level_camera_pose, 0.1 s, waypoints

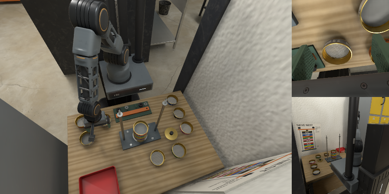R -197 708 288, 1 100 -3, -96 1 -27, 94. Base. Camera 807, 6 82 57, 100 -8 0
R451677322501600497404501473094 B500500500

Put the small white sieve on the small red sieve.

R439683319502600495403500474094
